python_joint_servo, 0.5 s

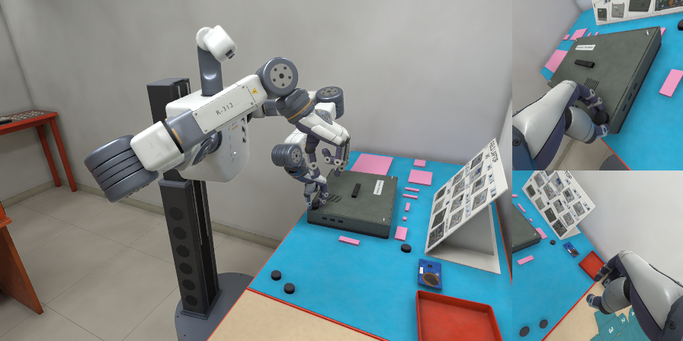R joints 148 77 -117 117 97 -79 29, 460 -340 336, 0 0 -100, 98 18 0, 15, tips 15 25 125, 15 68 125, 6 43 74, -10 41 66, -22 39 60. L joints 95 -2 -106 110 77 -108 160, 396 -28 69, -1 0 -100, -65 -76 0, 24, tips 15 -25 125, 24 -64 126, 6 -63 125, -10 -40 66, -21 -39 59. Torso joints 633. Base. Camera 520 -978 628, -30 86 -41, 95 30 -5
right.servo_j([2.587, 1.351, -2.040, 2.035, 1.685, -1.380, 0.506])
right.gripper.move(0.015)
right.move_thumb(0.015, 0.025, 0.125)
right.move_index(0.015, 0.068, 0.125)
right.move_middle(0.006, 0.043, 0.074)
right.move_ring(-0.010, 0.041, 0.066)
right.move_little(-0.022, 0.039, 0.060)
left.servo_j([1.653, -0.026, -1.845, 1.921, 1.342, -1.890, 2.792])
left.gripper.move(0.024)
left.move_thumb(0.015, -0.025, 0.125)
left.move_index(0.024, -0.064, 0.126)
left.move_middle(0.006, -0.063, 0.125)
left.move_ring(-0.010, -0.040, 0.066)
left.move_little(-0.021, -0.039, 0.059)
torso.move(0.633)
base.move(0.000, 0.000, 0.000)

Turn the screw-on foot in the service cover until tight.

right.servo_j([2.589, 1.344, -2.038, 2.027, 1.690, -1.383, 0.505])
right.move_thumb(0.015, 0.026, 0.125)
right.move_middle(0.006, 0.043, 0.075)
right.move_little(-0.021, 0.039, 0.060)
left.servo_j([1.768, 0.128, -1.953, 2.187, 0.992, -1.544, 2.237])
left.gripper.move(0.005)
left.move_thumb(0.017, -0.046, 0.119)
left.move_index(0.023, -0.054, 0.123)
left.move_middle(0.005, -0.055, 0.122)
left.move_ring(-0.010, -0.040, 0.063)
left.move_little(-0.020, -0.039, 0.056)
torso.move(0.630)
